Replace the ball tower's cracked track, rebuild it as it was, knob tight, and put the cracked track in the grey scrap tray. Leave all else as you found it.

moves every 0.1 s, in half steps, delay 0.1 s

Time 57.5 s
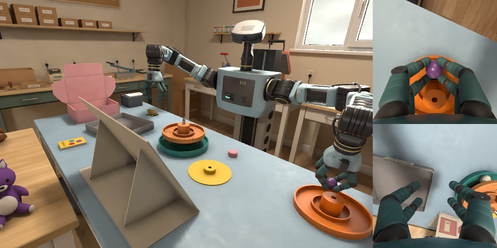C522 R458568508497600491594500466052t519466631i519534631m481534631r481466631e473522588 L611599383511597522590500456009t519511631i519485631m481486631r481512631e647545435

L499530504t500497499i500504499m500504499r500497499
L499520504t500499500i500501500m500501500r500499500
Lt500501500i500499500m500499500r500501500
L501504503t500503500i500497500m500497500r500503500
Lt500505500i500495500m500495500r500505500
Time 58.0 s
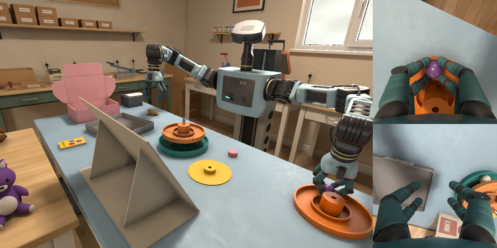C522 R458568508497600491594500466052t519466631i519534631m481534631r481466631e473522588 L610604384511597521590500456011t519512631i519484631m481485631r481514631e647547435

Lt499511500i500490500m500491500r500510500
Lt499512500i500489500m500492499r500510500
Lt499511500i500490500m500497500r500509500
Lt500508500i500492500m500501500r500505500
Lt500503500i500499501r500499500
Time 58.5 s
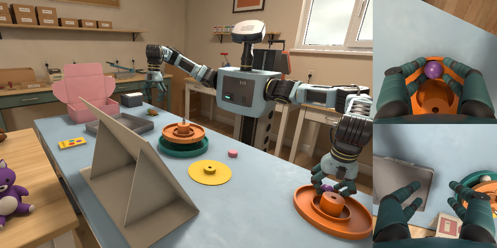C522 R458568508497600491594500466052t519466631i519534631m481534631r481466631e473522588 L611604383511597522590500456031t518523631i519476630m481477631r481524631e647547435

Lt500497500i500504500m500504499r500494499
Lt500493499i500509499m500507498r500490498
hold
Lt500495499i500508498m500505498
Lt500498500i500503500m500502500r500498500
